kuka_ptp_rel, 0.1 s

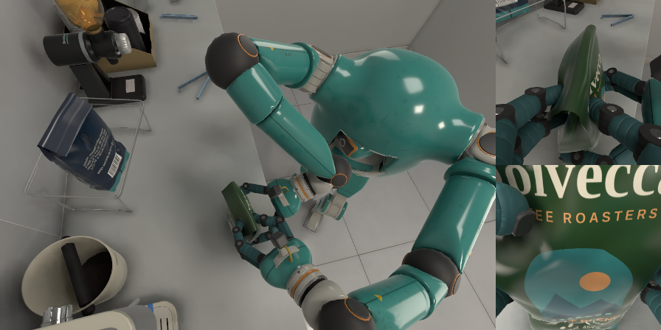R joints 147 50 -112 131 -113 103 50, 504 -180 99, 70 -52 -48, -58 -81 3, 91, tips 0 -57 145, 12 52 146, -12 50 146. L joints 105 20 -25 61 -77 90 -141, 522 -149 180, -32 -79 -52, -92 39 -3, 16, tips 0 16 146, 12 -18 147, -12 -15 146. Torso joints 395. Camera 633 -111 678, -40 -21 -89, -53 85 4

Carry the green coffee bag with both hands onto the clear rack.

R: PTP_REL {A1 0.17, A2 0.11, A3 0.08, A4 -0.12, A5 0.11, A6 -0.03, A7 -0.28}
R: GRIP(75.6)
L: PTP_REL {A1 0.33, A2 -0.06, A3 0.03, A4 -0.21, A5 0.05, A6 0.06, A7 0.13}
L: GRIP(0.8)
